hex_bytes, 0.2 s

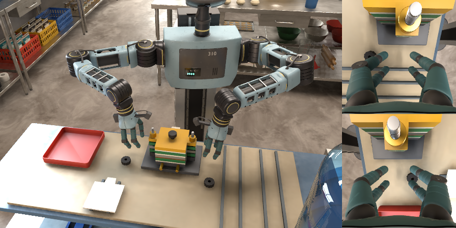R -144 800 879, 18 98 -3, -16 0 -99, 44, tips 18 -30 131, 19 30 131, -19 30 131, -19 -30 131. L 138 800 823, -17 98 3, 16 0 99, 44, tips 19 30 131, 19 -30 131, -19 -30 131, -19 30 131. Base. Camera 897, -1 61 79, 100 1 0

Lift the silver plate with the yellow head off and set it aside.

8357E58228008008009C780080080080080080080080080080080080083F8378268008008009C5800800800800800800800800800800800800800800800
